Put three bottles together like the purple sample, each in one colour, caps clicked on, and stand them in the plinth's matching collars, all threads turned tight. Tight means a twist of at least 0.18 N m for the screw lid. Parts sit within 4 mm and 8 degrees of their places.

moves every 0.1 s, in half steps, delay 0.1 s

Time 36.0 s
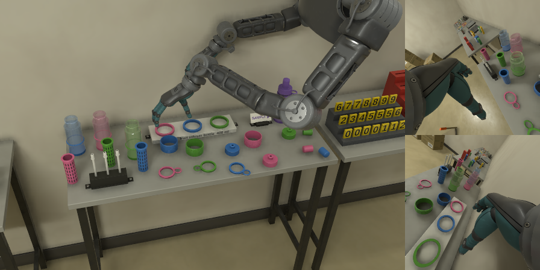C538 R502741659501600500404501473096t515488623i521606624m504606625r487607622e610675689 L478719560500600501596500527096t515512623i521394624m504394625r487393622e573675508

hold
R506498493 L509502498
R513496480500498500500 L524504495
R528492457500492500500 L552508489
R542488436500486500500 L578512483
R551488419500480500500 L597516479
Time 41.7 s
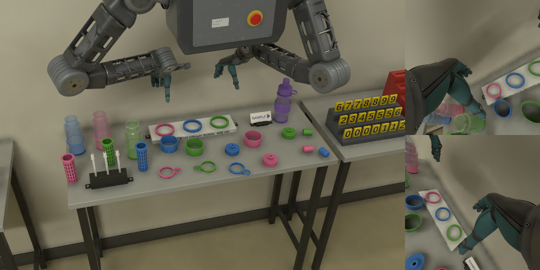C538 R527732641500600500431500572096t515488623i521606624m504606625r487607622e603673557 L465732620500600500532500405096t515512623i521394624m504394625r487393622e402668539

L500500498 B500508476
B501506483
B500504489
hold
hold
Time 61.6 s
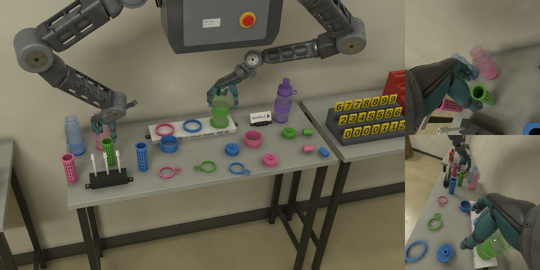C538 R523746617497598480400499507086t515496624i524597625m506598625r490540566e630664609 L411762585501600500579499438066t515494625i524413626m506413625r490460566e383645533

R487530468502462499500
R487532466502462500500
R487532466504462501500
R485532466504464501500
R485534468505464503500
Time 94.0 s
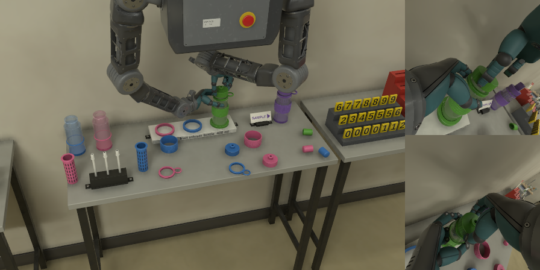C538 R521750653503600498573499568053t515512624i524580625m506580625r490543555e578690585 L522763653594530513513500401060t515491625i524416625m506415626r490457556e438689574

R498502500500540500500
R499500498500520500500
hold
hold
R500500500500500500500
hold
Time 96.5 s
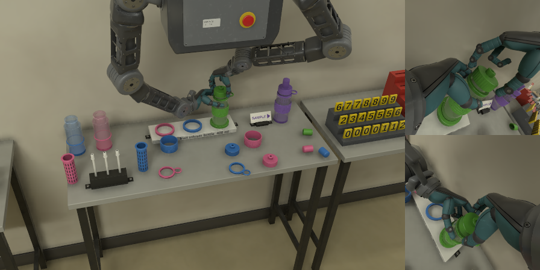C538 R521751652503600504423499564071t515504624i524590625m506590625r490540566e622669615 L522763653594530513514500401060t515491625i524416625m506416625r490457556e438689574

R501498504500428502500
R501500502500438502500
R500500502498440500500
R501498504498442500500
R501498506498448500500
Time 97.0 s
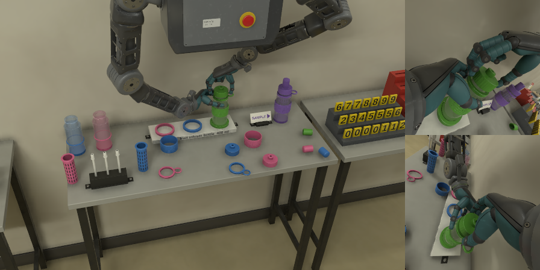C538 R522751652500600504400500501071t515504624i524590625m506590625r490540566e621653640 L522763653594530513514500401060t515491625i524416625m506416625r490457556e438689574

R501500504500450500500
R500500502500452500500t500505500i500494500m500495500
R498498500498462500500
R496498499498474500500t500505500i500494500m500495500
R500500500500488500500t500504500i500494500m500495500
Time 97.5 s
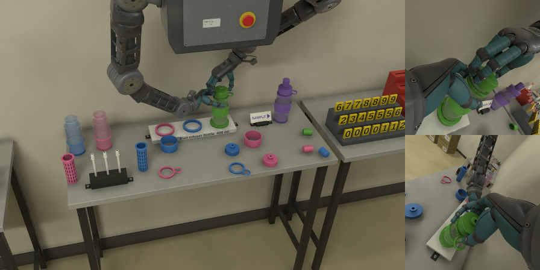C538 R523751652498600503409500458064t515507624i524585625m506586625r490540566e612646652 L522763653594530513514500401060t515491625i524416625m506416625r490457556e438689574

Rt500504500i500495500m500495500
Rt500504500i500495500m500495500
Rt500499500i499500500m500495500
Rt501504500i500498500m500498499
R500500500500504500500t501511499i499495500m500496499r500500498
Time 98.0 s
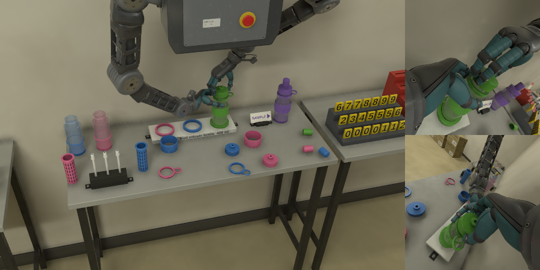C538 R522751652498600503412500453056t515509624i524581625m506580626r490540566e612646652 L522763653594530513514500401060t515491625i524416625m506416625r490457556e438689574

R500500500500512500500t501517498i500492499m500494498r500500497
R500502500500524500500t501517498i499492499r500500497e505488503
R500502500500538500500t501517498i499490499m500491498r500500497e512494494
R500500500500546500500r500500497e527514471
R499500496500550500500r500500497e541542440
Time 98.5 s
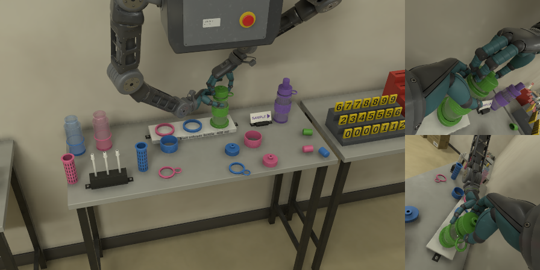C538 R522751653499600503404500473053t514512624i524580625m506580625r490540562e613645652 L522763653594530513513500401060t515491625i524416625m506416625r490457556e438688574

R499500498500554500500t502517498m500492499r500500497
R500500500500556500500
R500500500500558500500r500501497
R500502500500564500500 Lt502459490
R500502500502572500500
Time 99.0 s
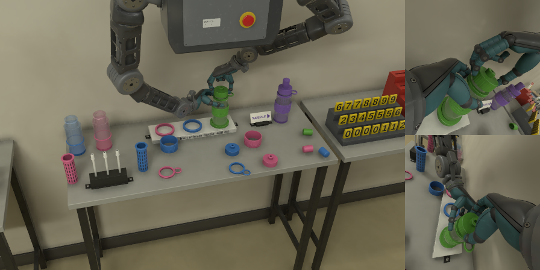C538 R522751652501600503403500525053t514512624i524580625m506580625r490541557e623657633 L522763653594530513513500401060t515491625i524416625m506416625r490457556e438689574

R500502500502578500500t503517498r500501499
R500502500500582498500
R500500500500584498500
R498502500502584499500r499501500e448558416
R498502500502584499500
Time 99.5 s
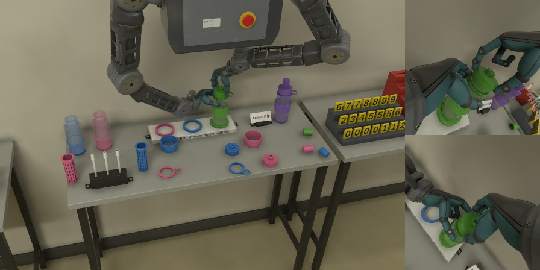C538 R522751653503600503446499584053t515512624i524580625m506580625r490542556e619674608 L522763653594530513513500401060t515491625i524416625m506416625r490457556e438689574

R498502500500584500500
R500502498500584500500
R500502500500584498500e409538450
R498502500499584498500
R498502500498582500500e405526474
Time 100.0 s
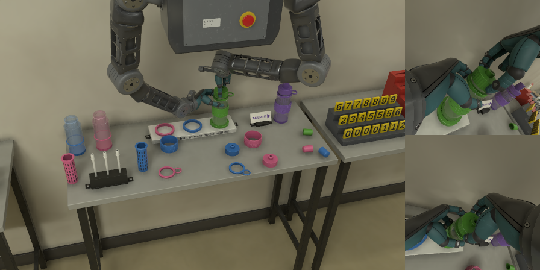C538 R522751653504600501521498598053t515511624i524580625m506580625r489543556e599686590 L522763653594530513513500401060t515491625i524416625m506416625r490457556e438688574

R499502498500578500500e412518488
R498502500500568498500
R496502499499548498500
R498502500498528500500
R499502498500512500500
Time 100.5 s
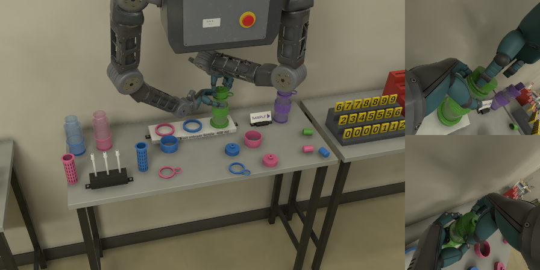C538 R521751653504600498572498569053t515512624i524580625m506580625r489543556e577690585 L522763653594530513513500401060t515491625i524416625m506416625r490457556e438688574

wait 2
Rt502516498i499491499
Rt501508500i500496500m500496500
R498502500500502500500t500499500i500501500m500501500
Rt500497500i500502500m500502500
R498502500498498501500t500496500i500504500m500504500
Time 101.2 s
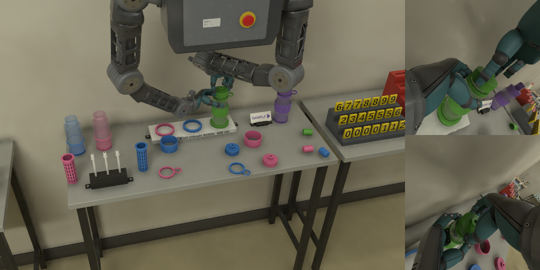C538 R521751653504600499575498566057t514510624i524582625m506582626r489543556e575690585 L522763653594530513513500401060t515491625i524416625m506416625r490457556e438688574

R500500500t501492500i500509500m500509500r500499503
R500500500500498500500t500494500m500509500r501498506
R500500500500490500500t500497500m500505500r501498507
R500500500500476500500i500501500r500499505
R502500500500452500500m500499500r500499504e560496514
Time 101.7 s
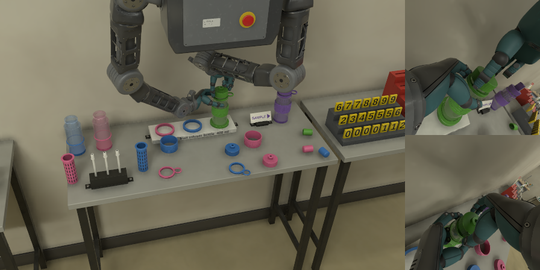C538 R521751653504600498571499571072t515503624i524590625m506591626r490541563e576690585 L522763653594530513513500401060t515491625i524416625m506416625r490457556e438689574

R500500500500428500500
R502498500500414500500
R500498498500406500500e610468540
R500500498500408502500
R500500500500418502500t500506500i500495500m500495500
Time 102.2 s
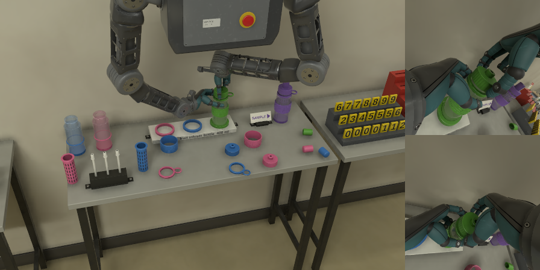C538 R521751653505600501505499600072t515504624i524590625m506590626r490540566e599686591 L522763653594530513514500401060t515491625i524416625m506416625r490457556e438689574

R499500498500442502500
R500500500500466502500t500505500i500495500m500495500
R500500500t500505500i500495500m500495500
R500500502500496500500t500505500i500495500m500495500
Ri500495500m500495500
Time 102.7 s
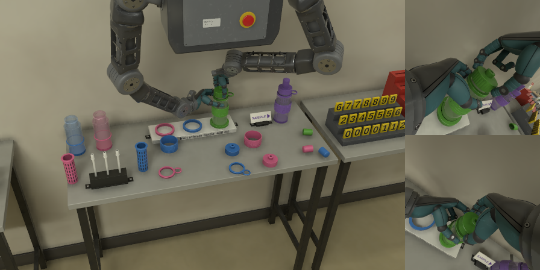C538 R522751652504600502468499595058t515511624i524583625m506583626r490540566e612679600 L522763653594530513514500401060t515491625i524416625m506416625r490457556e438689574

R500500500t500501500i499500500m500499499
Rt501516498i499493499m500493498r500501499
R500500500500502500500t502531494i499486498m500486496r500500497
R500500500500510500500t504540489i498480497m500480495e496504501
R500498500500520500500r500500497e485510493
R500498502500538500500t504540488i498478496m500478494r500500497
R500500502500554500500
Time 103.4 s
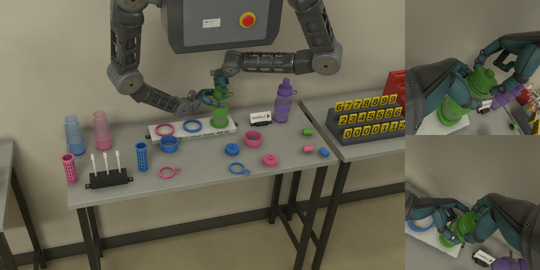C538 R522751653504600502474499597052t515514624i524581625m506582625r490540562e611680599 L522763653594530513513500401060t515491625i524416625m506416625r490457556e438689574

R498500500500554500500r500501497
R500500500500546500500
R500500500500538498500
R500498500500532498500r500501498
R500500500502530500500
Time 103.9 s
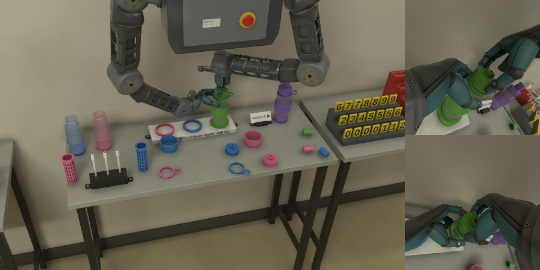C538 R521751653504600500518499598052t514514624i525580625m507581625r490541559e597687590 L522763653595530513513500401060t515491625i524416625m506416625r490457556e437689574

R502500500502530500500e467508492
R500498500500532498500t509540488r500501499
R500498500500532498500
R500500500500526500500t512541488i496480496m498478494r500501499
R502500500500520500500
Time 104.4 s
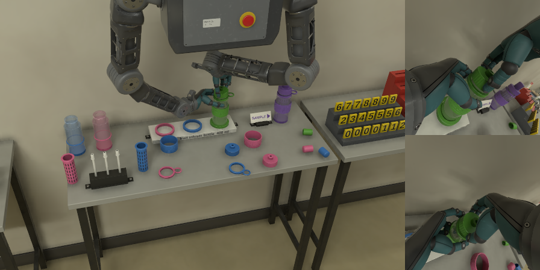C538 R521751653504600500545498589052t509514624i526579625m508582625r490543556e588689587 L522763653595530512513500401060t514491624i524416625m506415626r490457556e437688575

R502498500498514500500t515541488
Lt505459490m500521495
R500500500t517541488
hold
Rt514532493i496485498m499483496 Lt503469495i498516499m499516497
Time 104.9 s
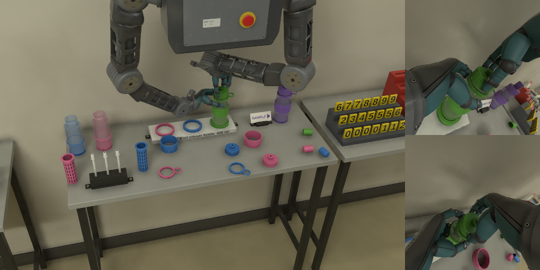C538 R521751653504600499552498585051t508514624i526579625m507581625r490543556e585690586 L522763653595530511512500401060t514491624i524416625m507415626r490457556e437688575

Rt505511499i499495499m499494499 Lt501489500i499505500m499506500
Rt499499500i500501500m500501500 Lt500501500i500499500m500499500
Rt499497500i500503500m500503500 Lt500503500i500497500m500497500
Rt499496499i500505500m500506500 Lt500504500i500495500m500495500
Rt504484499i499515500m500515500r500498504 Lt500515499i500486500m500484499r500502504
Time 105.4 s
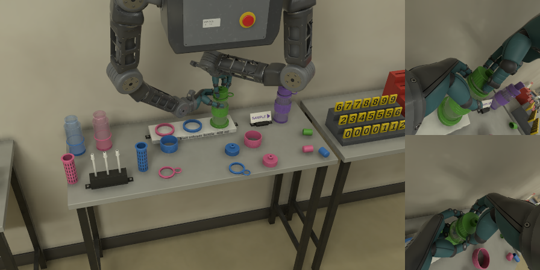C538 R521751653504600499553499585057t508511624i526582625m507583625r490543556e585690586 L522763653595530512513500401066t515494624i524413626m507413626r490457556e437689575

Rt505488500i498511500m500510500r500499505 Lt500512499i500489499m500489499r500503506
Rt506494501i498505500m500503500r500499505 Lt500506499i500495499m499495499r500502508
R500496500r500499505 L498498500
R500482500r500499505 L486494499t500498501r500500504
R504468499t501507500i500494500m499495500r500499504 L468490495m500501500
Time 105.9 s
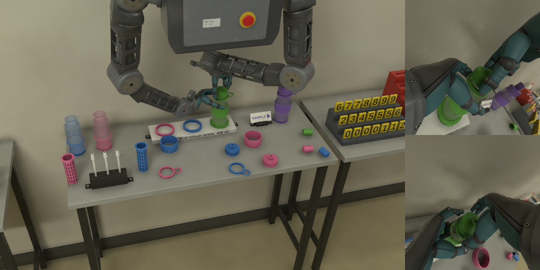C538 R521750653504600499554499584078t514500624i524593625m507593625r490541562e585690586 L522763653594530513513500401088t515505624i524403625m506402625r490460564e437689574

R525454498500508500500t501512500i500488500m499488500 L448484492
R550448495500518500500t501512500m500489500e530492486 L435480489500502502500t500493500i499507500m500506500
R577458493500526500500t501509500i499496500m500496499e539488480 L426474481500508508500t500489500i499513500m500512500
R598476492500532498500t500502500i500498500m500498500e548484470 L426472473498514516500t500490500i500513500m500512500
R607490488500528498500t500509499i499494499m500494499r500500499e555478466 L438476467499518524500t500490500i500513500m500512500
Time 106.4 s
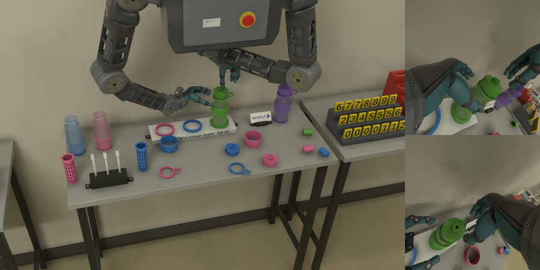C538 R532739652504600498563499577054t515513624i524582625m506581625r490540566e591688583 L507758650594533511511500401073t515498625i523410625m506408625r490460566e422685570

R608500486502522500500t501521497i499487499m500487498r500500497e566470462 L453478464500522527500t500490500i500512500m500512500
R608510484503510503500t500498500i500501500m500501500r500500501e583458462 L461482462500524527500t500490500i500512500m500512500
R606520485507496506500m500505501r500500501e598442465 L462486460502522529500t500491500i500505500m500511500
R604530483509482506500r500500502e610424470 L461486456503522530500t500490500i500505500m500505500
R599536482510472509500e613410481 L460488450503522530500t500498500
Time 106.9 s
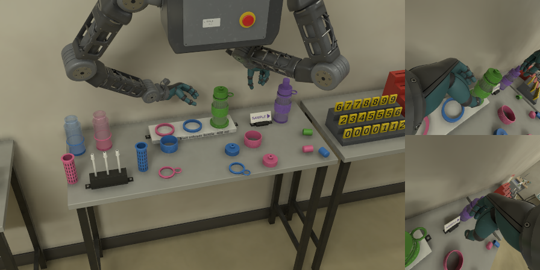C538 R561740648501600501574499568045t515518624i523578625m506578625r490540566e612678573 L493754640583556493492500400040t515483625i524428625m506428625r490460566e401672570

R590540484510468510500t500499500e604404495 L454488448505520530500t501486497i499510499m500508498r500500498
R588544483508466510500e588406508 L451488444507520530500t501495499i500502500m500503500r500500501
R588550485506464510500e572414519 L448490439507518530500t501484496i499506498m500507498r500500498
R587556489504464509500e552430522 L449492437508518528500t500504501i501496501m500496501r500500501
R586562493504464507500e532454520 L447492435510518529500
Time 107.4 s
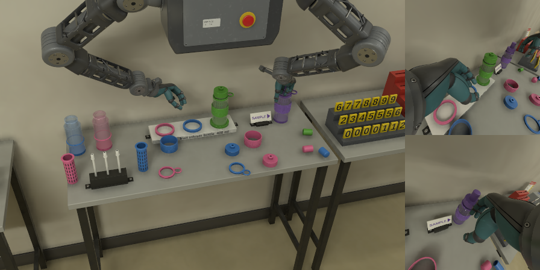C538 R586752644491599507550499586052t515513624i523580625m506580625r490540566e637653573 L480751624561578484474501404020t516470623i523435625m506434624r490460565e387659567

R585566495503466505500 L445492436510518529500t499509502i501495501
R583570497501466502500 L444492430510518529500
R579568498501468502500 L445492434512520527500
R564560498500474502500 L454494442511518523500
R548548499500480500500 L463494457509516516500
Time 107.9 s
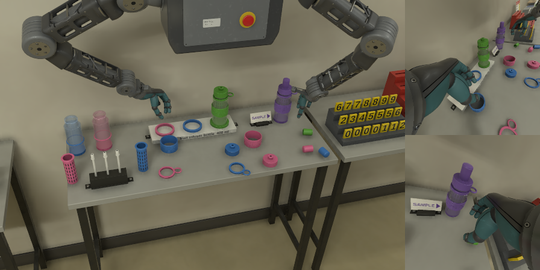C538 R609770643485599505520498598052t515513624i523580625m506580625r490540566e640649574 L464750606534593484457501410030t515476624i524431625m506430625r490460566e378646557

R540542505502484500500 L468496462507514514500
R533542497500488500500 L464496453509518514500
R527538492498490500500 L456494443510524517500
R515526497 L454494442512528517500
L453494444513530515500
